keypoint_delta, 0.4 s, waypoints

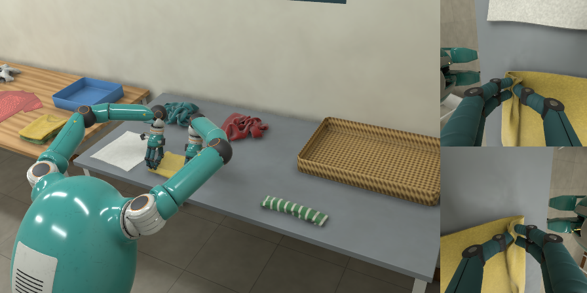R -227 1126 1447, -21 92 -33, -46 -39 -80, 0, tips 0 -9 143, 12 9 145, -12 8 146. L -397 1127 1545, -20 92 -34, 46 39 80, 0, tips 0 8 143, 12 -9 145, -12 -9 145. Base. Camera 1153, -5 56 82, 100 10 0

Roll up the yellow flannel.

R489492480530513554521520540t500496502i500504501m500505501 L488492480532512555524519541t500505502i500497501m500497501 B500500500
